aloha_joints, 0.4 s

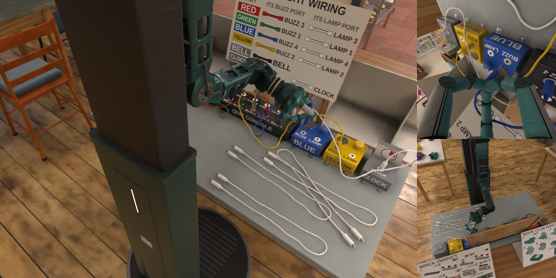R joints 6 -8 89 -73 -78 -42, 395 -209 128, 47 -55 -69, 46 82 -34, 0, tips 0 -10 137, 5 3 134, -9 5 138. Torso joints 808. Base. Camera -417 -411 781, 57 43 -70, 60 -80 1
[0.105, -0.141, 1.554, -1.276, -1.357, -0.738, 0.00, 0.000, -0.010, 0.137, 0.005, 0.003, 0.134, -0.009, 0.005, 0.138, 0.808, 0.000, 0.000, 0.000]

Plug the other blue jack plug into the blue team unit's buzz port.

[0.094, -0.101, 1.459, -1.285, -1.352, -0.684, 0.00, 0.000, 0.005, 0.126, -0.008, -0.005, 0.122, 0.010, -0.006, 0.120, 0.808, 0.000, 0.000, 0.000]
